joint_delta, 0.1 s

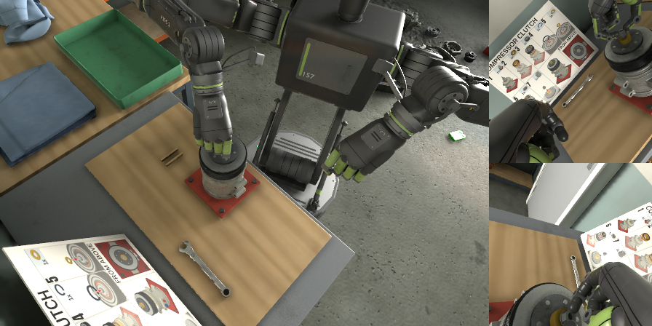R joints 128 56 -106 114 101 -62 27, 451 -167 201, -2 2 -100, 85 53 0, 1, tips 17 36 106, 19 59 108, 6 44 69, -10 40 61, -21 40 55. L joints 121 46 -88 112 101 -71 31, 424 94 245, 0 -1 -100, -77 64 -1, 21, tips 16 -22 106, 17 -72 108, 6 -44 74, -10 -40 66, -21 -39 59. Torso joints 282. Camera 811 -13 799, -49 -13 -86, -37 93 7

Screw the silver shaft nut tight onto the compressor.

R567446445546396434830499t503517489i503482487m500500497r500500497l500500498 L500499500498501499499501t500501500i500500500m500500499r500500500l500500499 T499
